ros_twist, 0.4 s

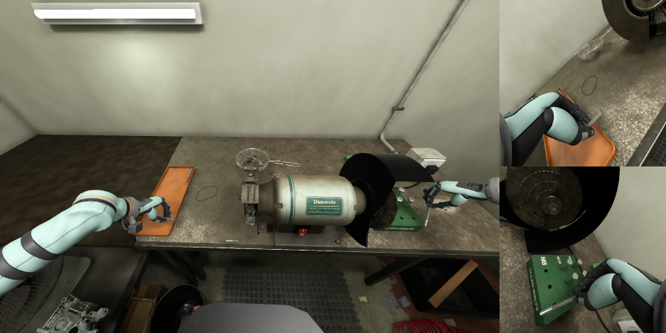R 406 -536 127, 3 0 -100, 86 52 2, 0, tips 12 35 103, 17 41 104, 3 50 107. L 375 287 62, -4 -16 -99, -98 21 1, 3, tips 13 -32 104, 17 -47 106, 3 -48 105. Base. Head 2 40. Camera 102 3 551, 73 2 -68, 3 -100 0

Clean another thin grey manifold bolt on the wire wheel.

right_twist: {linear: {x: 0.000, y: 0.000, z: 0.000}, angular: {x: 0.00, y: 0.00, z: 0.00}}
right_gripper: {position: 0.000}
right_thumb: {thumb_x: 0.000, thumb_y: 0.000, thumb_z: 0.000}
right_index: {index_x: 0.000, index_y: 0.000, index_z: 0.000}
right_middle: {middle_x: 0.000, middle_y: 0.000, middle_z: 0.000}
left_twist: {linear: {x: 0.016, y: -0.070, z: 0.021}, angular: {x: 0.07, y: -0.11, z: -0.96}}
left_gripper: {position: 0.000}
left_thumb: {thumb_x: 0.000, thumb_y: 0.002, thumb_z: 0.003}
left_index: {index_x: 0.000, index_y: 0.003, index_z: -0.001}
left_middle: {middle_x: 0.000, middle_y: 0.000, middle_z: 0.000}
cmd_vel: {linear: {x: 0.000, y: 0.000}, angular: {z: 0.000}}
head: {pan: 0.00, tilt: 0.00}
